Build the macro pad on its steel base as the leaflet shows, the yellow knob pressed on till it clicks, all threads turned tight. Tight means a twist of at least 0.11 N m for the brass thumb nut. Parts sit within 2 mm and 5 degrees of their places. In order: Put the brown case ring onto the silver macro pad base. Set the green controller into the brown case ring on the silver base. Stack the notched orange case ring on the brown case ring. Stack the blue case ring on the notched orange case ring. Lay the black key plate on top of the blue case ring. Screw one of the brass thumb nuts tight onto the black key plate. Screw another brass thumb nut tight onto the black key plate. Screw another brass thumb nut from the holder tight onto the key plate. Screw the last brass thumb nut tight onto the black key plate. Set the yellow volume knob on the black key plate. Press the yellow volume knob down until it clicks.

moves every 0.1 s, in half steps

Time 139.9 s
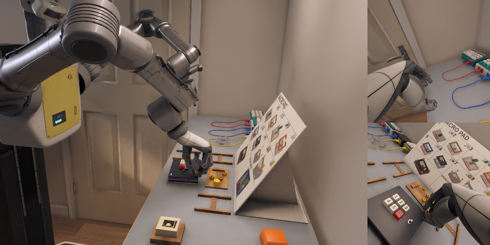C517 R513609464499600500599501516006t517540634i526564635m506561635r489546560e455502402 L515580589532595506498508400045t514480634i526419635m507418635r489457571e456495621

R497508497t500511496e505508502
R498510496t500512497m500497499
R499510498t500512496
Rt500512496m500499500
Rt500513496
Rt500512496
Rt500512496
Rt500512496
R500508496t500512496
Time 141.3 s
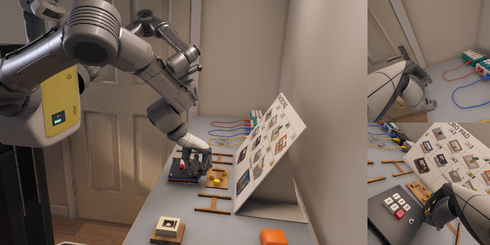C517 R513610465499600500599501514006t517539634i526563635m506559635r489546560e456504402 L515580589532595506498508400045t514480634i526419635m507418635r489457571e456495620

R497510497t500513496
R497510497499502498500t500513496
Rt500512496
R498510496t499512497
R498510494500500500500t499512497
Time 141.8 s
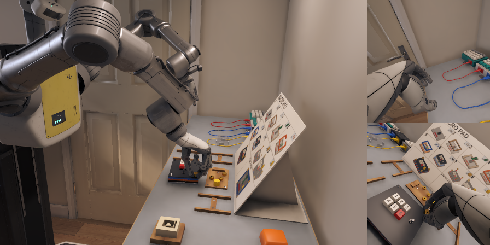C517 R513610465500600500599500513006t517539634i526563635m506559635r489546560e456504402 L515580589532595506498508400045t514480634i526419635m507418635r489457571e456495621

R500510494500498500500t499512497
R500510496500496500500t499512496m500499500
R500510496500496500500t499512496
Rt499512496
Rt499512496
Rt499512496
Rt499512496
R498508496t499512497
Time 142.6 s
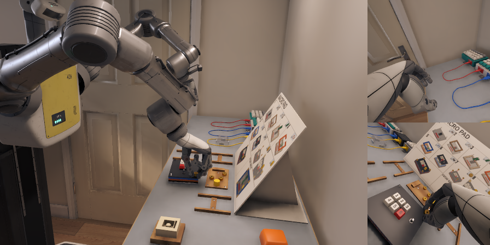C517 R513610465500600501599500515006t517539634i526563635m506560635r489546560e455504402 L515580589532595506498508400045t514480634i526419635m507418635r489457571e456495621

R500498496t499512497
R500488496499500498500t499512496
R500480496t499512496
R500476496t499513496
R498480496t499512496i498491497
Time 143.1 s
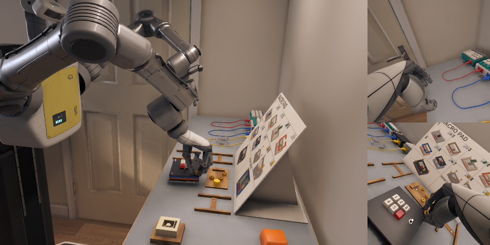C517 R513607464500600500599500516006t517540635i526564635m506560635r489546560e454502401 L516580589532595506498508400045t514480634i526419635m507418635r489457571e456495621

Rt499512496
R497494497t499511496
Rt498511496
R499500498t498511496
R501508497t498511497
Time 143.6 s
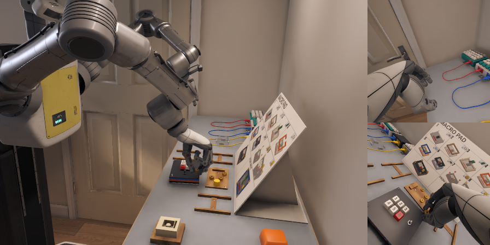C517 R513607464500600500599500515006t517540634i526564635m506560635r489546560e454501401 L516580589532595506498508400045t514480634i526419635m507418635r489457571e456495621

R502514495t498511497
R500514496t498511497
R498510496t498511496
R497508499t498511496
R497510499t498511496
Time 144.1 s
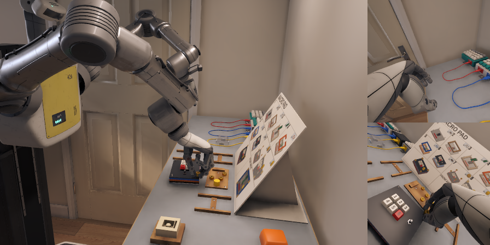C517 R514609463500600500599500515006t517540634i526564635m506560636r489546560e455503401 L515580589532595506498508400045t514480634i526419635m507418635r489457571e456495621

R497512499t498511497
R497512497t498511497m501498499
Rt498511496
Rt498510497m500497499
Rt498509497m500497498
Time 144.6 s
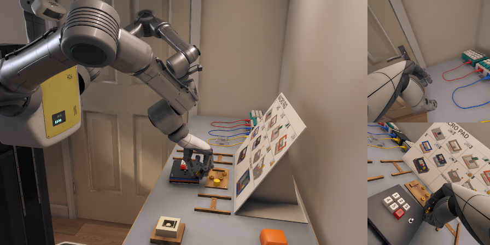C517 R514610463500600500599500515005t517541634i526563635m507561636r489546560e455504401 L515580589532595506498508400045t514480634i526419635m507418635r489457571e456495621

Rt497509497
R497508499t497509497
R499520498t497509497
R499532498t497509497
R499534498498502501500t501512497i499495499m499496498
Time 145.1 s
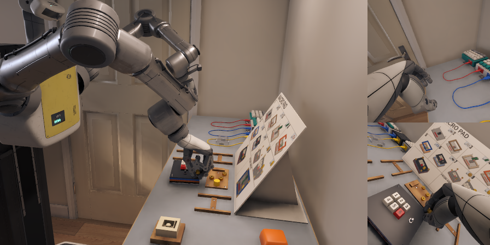C517 R514610463500600500599500515000t517543633i525558634m507559634r489546560e455505401 L515580589532594506498508400045t514480634i526419635m507418635r489457571e456495621

R499532498498504501500t501510497
R502532499500506500500t500504499i500501500m499500500r500500501
Rt500504499m500501501r500499502
R500532500500504500500t500505499r500499503
R497532499t500505499
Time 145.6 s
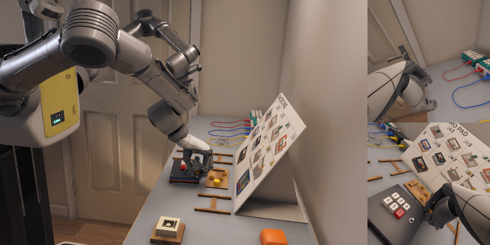C517 R514611463499600500599500512000t517543633i525560634m506558634r489545563e456505401 L515580588532594507498508400045t514480634i526419635m507418635r489457571e456495620

Rt500505499r500500502
Rt500506499i500499500m500499499
R499532498499498498500t500507498i500498500r500500499
Rt500508498m500498499
R502532499498496501500t500509498r500501497
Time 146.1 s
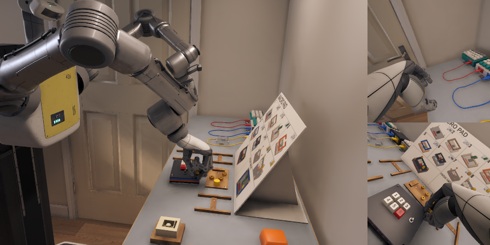C517 R514611463500600501599500514000t517543633i525559634m506557633r489545562e456505401 L515580589532594506498508400045t514480634i526419635m507418635r489457571e456495620

R502532499498496501500
hold
Rt500509498
Rt500509498
Rt500509498
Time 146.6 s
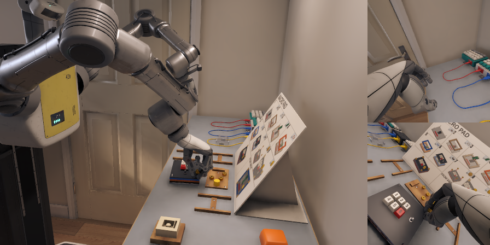C517 R514610463499600500599501515000t517544633i525559634m506556633r489546561e455505401 L515580589532594506498508400045t514480634i526419635m507418635r489457571e456495620

Rt501509497i499498499 L503500497500502500500t500498500i500501500m500501500
Rt501509497m500499500 L501502482500508500500t501495500i500505500m500505500
Rt501509497 L498504464500516500500t501492500i500508500m500508500
Rt501509498 L496506441502526499500t502490500i500510500m500510500
Rt501509498 L496508426502534499500t502489500i500511500m500511500
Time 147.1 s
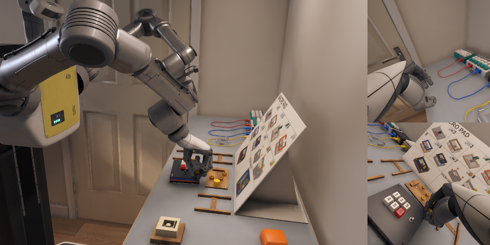C517 R514610463499600500599501515000t518544633i525559634m506556633r489546561e455505401 L514581580533594503484508402026t515470634i526429635m507428635r489457571e458494618

Rt501509498 L497510417502540499500t502490500i500511500m500511500
Rt501509497 L496510415501540497500t500499500i500501500m500501500
Rt501509497 L497508417500540496500t501492498i499504499m500504499r500500498e523486461
Rt501509497 L497508417500540496500t500499500i500503500m500503500r500500501e522486459
Rt501509498 L497510417500540496500t500498500r500500501e524490458
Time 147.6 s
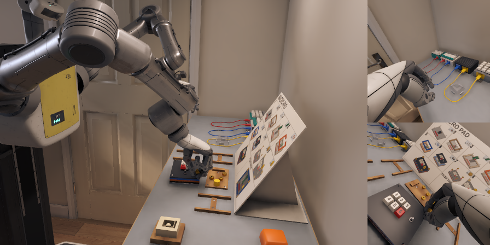C517 R514610463499600500599501515000t518544633i525559634m506556633r489546561e456505401 L513583558535593492451511413009t517462634i526437635m507437635r489457571e464491608

Rt501509498 L494510416500538496500t500499500i500501500m500501500r500500501e526496457
R502532499t501509498 L497508417500538494500t501489497i499505498m499505498r500499497e525496455
Rt501509497 L497510417501538491500t500499500i500499500m500501500r501500500e526498453
Rt501509497i500497500 L497510417501538491500t500498500i500502500m500502500r501500500e525498451
Rt501509497 L497510417501538491500t499505502i501498501m500498501r500500502e525500449
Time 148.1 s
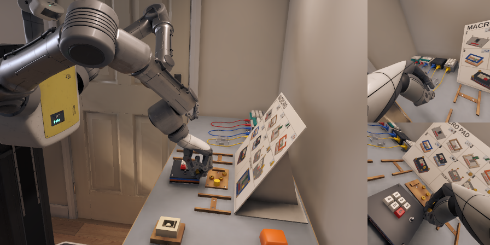C517 R514610463499600500599501515000t518544633i525559634m506556633r489546561e456505401 L511585536537591481427516434002t517458633i525440635m507440635r490457571e471490595

Rt501509497i500497499 L497508417502538488500
Rt501510497m500499500 L495510418502538488500
Rt501510497 L495510418502538488500i500499500
Rt500507498i500499500m500501500 L495510418501538487500
Rt500505499r500500501 L496510420503538486500e520510442
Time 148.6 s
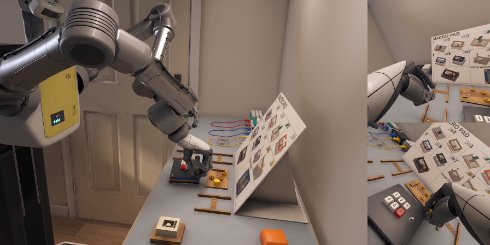C517 R514610463499600500599501515000t518544633i525559634m506556633r489546561e456505401 L510587515539588471411526462007t517461634i526438635m506438635r489456572e478492582

Rt500505499m500501501r500499502 L497512419502536484500e521512440
Rt500505499r500499503 L498520421502536484500e523522441
L498532425502536484500e528534446
L498550442502534484500e532548452
L501560459502532484500e533558463
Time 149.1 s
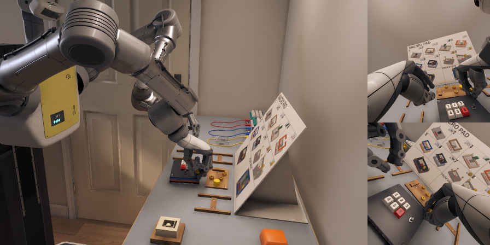C517 R514610463499600500599501515000t517544634i525558634m506556634r489545564e456505401 L508595496540583461409540492007t517461634i526438635m506438635r489456572e484498567

L501558480501526487500e525550471
L501544493500518489500e508514449
Rt500506499 L503524501e498494453
Le496492474
hold
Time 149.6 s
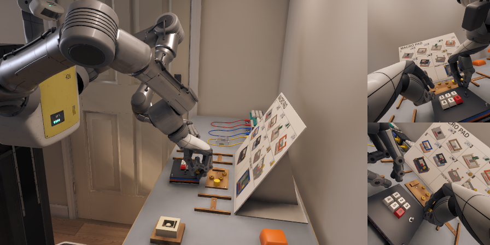C517 R514610463499600500599501515000t517544634i525559635m506556634r489545564e456505401 L508602494540581457411546502007t517461634i526438635m506438635r489456572e486502557

Rt500506498
Rt500506498
Rt500506498
Rt500506499
L500510500e492488460
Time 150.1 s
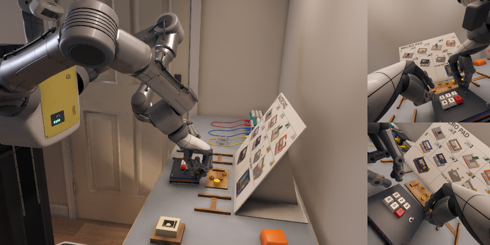C517 R514610463499600500599501515000t517544634i525559635m506556634r489545564e455505401 L509602494541581457411545501007t517461634i526438635m506438635r489456572e486502557

Re512518508 L499526503499498503500e480478402
Rt500506498 L501532502e475480381
Rt500506498m500499499 L503528501e477492399
Rt500506498 L503522503e480500424
Rt500506499 L502520504e484504440
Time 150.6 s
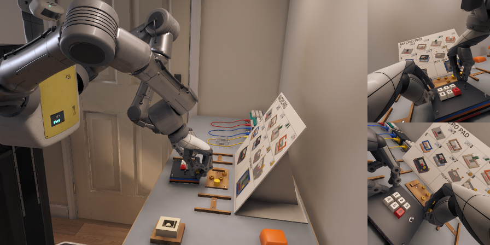C517 R514610463499600501599501515000t518544634i525559635m506556634r489545564e456504402 L508609494540581457410545501007t517461634i526438635m506438635r489456572e482499535

L502516504e485506448
Rt500506498 L503516501e488510453
Rt500507498i499498499 L503520501e491514461
Rt500507498i499497499m500499500 L503524501t499505501e494518464
Rt501508498r500500499 L505522502t498509502e498518473
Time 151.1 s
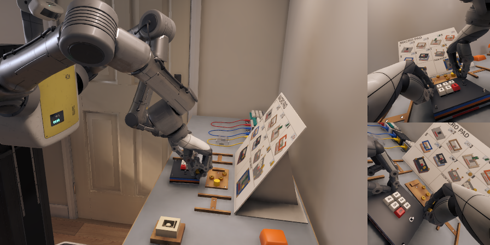C517 R513610463500600500599500515000t518545634i525559635m506556634r489545564e456504402 L508611494540581457411545501000t519451631i526438635m506438635r489456572e478501524

Rt500507498 L505518502t497513504
Rr500500498
Lt498507503i499502500m500502500r500500499
Lt499502501i499504499m500504499r500500497
R502532499497512499500r500500501 Lt499501500i499505498m500505498
R502532499497530499500r500500502 Lt499502501i499504499m500504499r500500497
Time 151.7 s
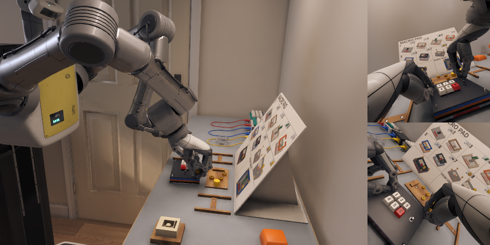C517 R513610463500600500599500513000t518545634i525559635m506555634r489545562e456504402 L508611494541580457411545500000t519450630i525440635m507439634r489456569e478501522

R501534502500556500500 Lt498504502i500502500m500502500r500500497
R502534504500584500500t500506498r500499502 Lt498503502i500502499m500502500r500500497
R500534506498600501500t500506498i500498499r500499502e549534579 Lt498504502r500500497
R502534510497606499500e550536592 Lt498506502i499502499m500501500r500499497
R503534514497606499500e548542591 Lt498508503i499501500
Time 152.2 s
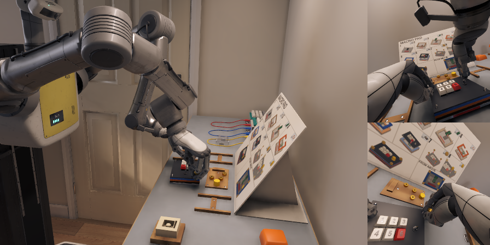C517 R513610462499600500584501446000t518545633i525558634m506555634r489544565e463508414 L508611495541581457411546500000t519449630i526439635m507439634r489456564e478501522

R508534514499606498500t500506499r500500501e544554582
R508532514500606500500t500504499i499499500e538558573 Lr500500501
R507530512500606500500t499503500m500498499
R509530511498606501500t499503499i499498500r500500499 L504514498
R511530511499604503500t500504499m500497499 Lt498509503r500500501
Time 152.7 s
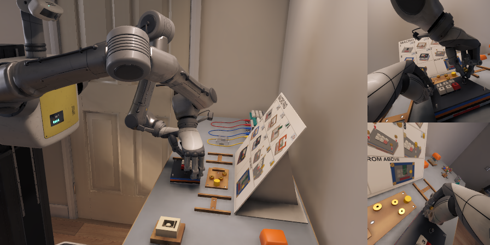C517 R512611463501600500508500400000t519553631i526560635m506557634r489544566e470518429 L508611495541580457411546500000t519449630i525438635m507439634r489455564e478501522

R513530506501604502500t499503499i499493498m500496498r500501498 Lm500501501
R513530506502606499500t499505498m500493497 Lr500500501
R514530503502606499500t500506497i498492497 Lt498509503r500500501
R516532502502606499500t500508496m498487495r500500499 Li500501500m500500501r500501502
R515532500502598499500t500509496 Lt498509503
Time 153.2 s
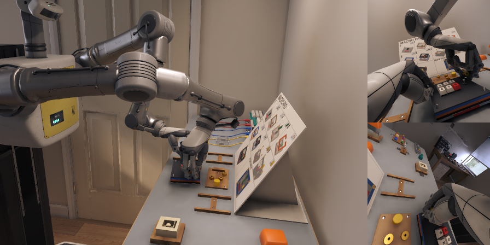C517 R512611465499600500427499432000t519551631i526559635m512570638r489545564e474532433 L508611495541580457411546500000t519450631i525438636m507439634r489456566e478501522

R516532498501580497500t500510496i498492497m494480493r500500498 Lm500499501
R516522496501546497500t500508497i498494497m492479493r500500499 Lt498510504r500500501
R515506494501506497500t499498500i499499499m492481494r500499503 Li500501499
R515498494503466497500t497487502i500505500m492487495r500499506 Lt498511504r500500502
R513498495505432496500t497484503i500507501m493491496r500499506
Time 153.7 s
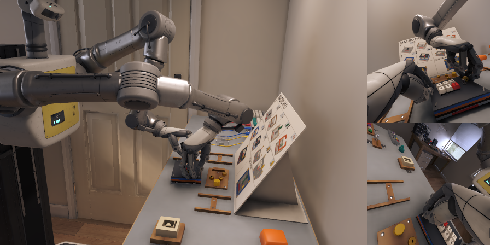C517 R513611465498600499415498447003t518549631i525561635m513575638r489544566e474535433 L509611495541580457411545500000t519449631i526438635m507437635r489456568e478501522

R508498499505412496500t497483503m494491496r500499506e494444507 Li500501500
R502498504503402497500t497482503m497492496
R500500504501398497500t496480504m498494498 Lt498510503
R498500501500396500500t498487502 Lt498511503
R496502500500396500500m500501501
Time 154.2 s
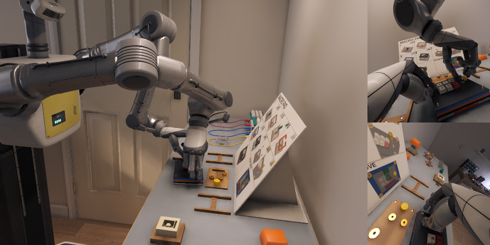C517 R514610464500600500484500401019t515531634i526567636m506564634r489543572e472521431 L509611494541580457411545500000t519449630i526438636m507437635r489456569e478501522

R496502500500394500500m501503501
R496502502500394500500t500497501 Lt498508503i499502499m500502500r500500499
R497502499498394501500t500500501 Lt498506503i499503499m500503500r500500498
R497504499498394501500t500502500 Lr500500497
R495504498500394500500t501503500e468472433 Lt498505502m499504499r500500497
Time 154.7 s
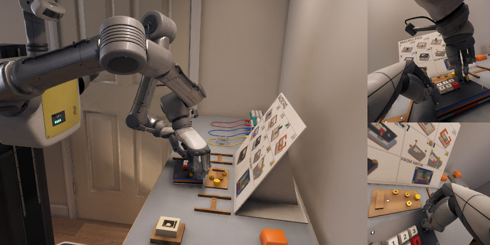C517 R514610464500600500568500427023t515528635i526567636m507567635r489543572e466510419 L509611494541580457411545500000t519449630i525438635m507437635r489456567e478501522

R495504498500394500500t501507499i500496500m500497500 Lt498507502m499503499r500500497
R497504497500394500500t501508499i500498499m500496500 Lt498508503r500499498
R497504497500404500500i500498499m500496500 Lt498509503i500501499m500502500
R497502497501422497500t501506500m500496500 Lt498507503i500502499r500499500
Rm500496500 Lm500503500
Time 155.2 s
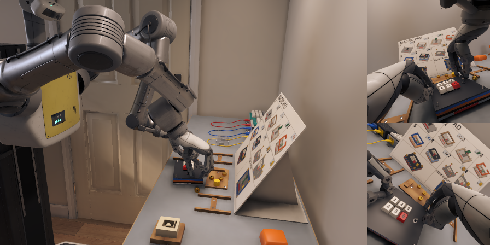C517 R514610463500600499600500502012t517538634i526571636m507562635r489543572e457507402 L509612494541580457411545500000t519449630i526438635m507438635r489455564e478501522

R496502502502508499500t501503500i499496499m500495500e504504505 Lt498505502i499503499
R497502503501556502500t501504500m500495500e524502542 Lt498505502m500504499r500500498
R497504503501592502500t501504500m500495500 Lt498506502m500503499
R498502505500612500500t501504500 Lt498506502
R499502503498618501500t500500499m499500500e545522594 Lt498506502
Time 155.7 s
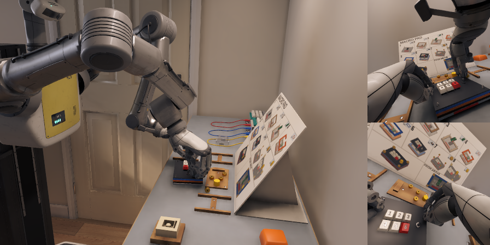C517 R514610464500600501589501454003t517544634i526569636m507555635r489543572e462508411 L509612494541580457411546500000t519449630i525438635m507438634r489455563e478501522

R499502503498620501500t500506498i499495499m499498499r500500498 Lt498505502i500504499m499504499r500499500
R497502503498622501500t500505498r500500497 Lt498503502m499505499r500499499
R500502504498620501500t500506498i499495498m500497498r500500497 Lt498503502i499504499r500499498
R500502504498620501500t500506498i500496499m500497498r500500497 Lt498503502
R501500502499620503500t500506498i500497499m500496498r500501497 Lt498505502m500504499
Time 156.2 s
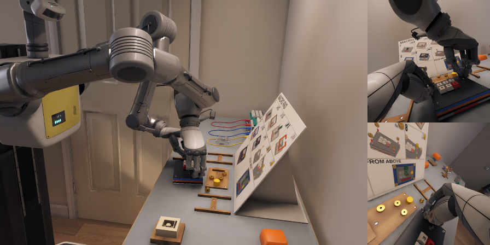C517 R514610464501600501505501400000t518548633i525563634m506554634r489543568e470518429 L509612494541580457411546500000t519448630i525438635m507438634r489454561e478501522

R500500500499598503500t499496502i501502501m500500501r500500503 Lt498508503i500502500m500502500r500500501
R500500500500554500500t499498502i500499501 Lt498509503r500501502
Lt498510503i500501499m500501500r500501503
R498502501i500496500 Lr500501504
R500500500500500500500i500496500 L500500500500500500500t498511503r500501504
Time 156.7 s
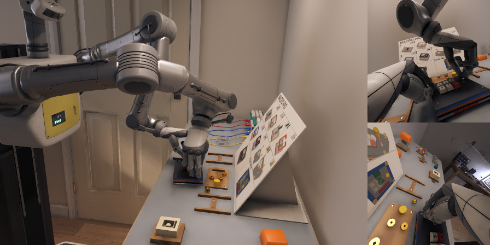C517 R514610464500600500461500408000t518547634i525561635m506555635r489543571e472525432 L509612494541580457411546500000t519449630i526438635m507438634r489455564e478501522

Ri500496500 Lr500501503
Ri500495500 Li500501500r500501502
Rt500503499i500499499m500498499 Lt498508503
Rt501510496i499496498m500495497r500500498 Lr500500501
Rt502517493i498493497m500492496r500500497 Lt498510504i500499500m500499501r500500504
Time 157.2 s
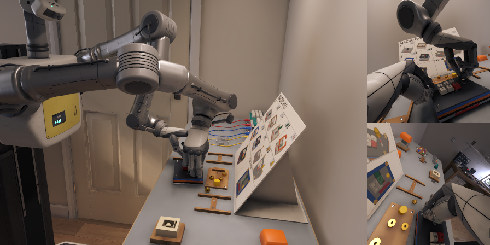C517 R514610464500600500461500408000t518548634i526558635m506554635r489543571e472525432 L509611494541580457411546500000t519451631i526438635m507439634r489456567e477501522

Rt502520491i498490496m499490495r500500497 Lt498512504
Rt501510496i499494498m499495498r500500497 L496508502t497514504
Rt500501500i499499500m500499500r500500497 L496516502t497516504e504516488
R498498501i499499500m500501501r500500497 L496522502t497518505e500522478
Rt500501499m500501500r500501497 L498526501t496522506i500501500e502524478
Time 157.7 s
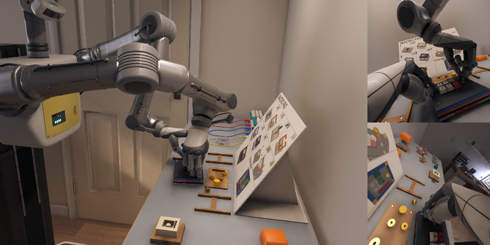C517 R514610464500600500461500408000t518548634i526559636m506553635r489543565e472525432 L509611494542580456411546500000t519450630i526437635m507437635r489456571e477502520

Rt500501499i500499499r500502499 Lt495525506e502524484
Rt500502499i500498499r500501501 Lt495528507
L501524502t494530507m500502500
Lt494533507
Lt493536507
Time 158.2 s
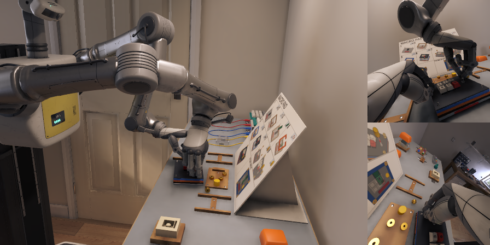C517 R514610464500600500461500408000t518548634i526559635m506554635r489545565e472525432 L509612494542579456412547500000t519449630i526437635m507436635r489456571e476502518

R503490501t500499500i499500500m500502500r500500501 Lt493538507m500503500
R503476501500498500500t499492501i500504500m500508501r500499503 Lt493540507
R503474501500490500500t498486501i500508500m500514501r500499505 Lt493542506
R503486501500478500500t498490501i500504500m500507501r500499505 L500526500t492543506
R503496501500470500500t500497500i500499500 Lt492545505
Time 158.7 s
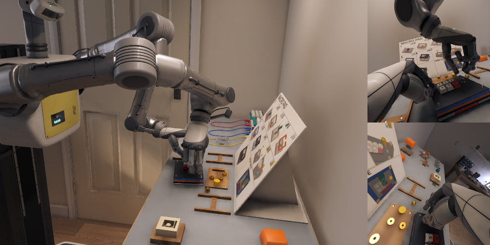C517 R514606464501600500471501404012t516536635i526565635m506564636r489543571e472522431 L509611494543579456412547500000t519450631i526437635m507438636r489456571e476502518

R502498499500464500500t500499500i500501500m501501500
R502500499498462501500t499496500i500504500m501504500
R502500499498460501500t499496500
R503498501500460500500
R503496501500462500500
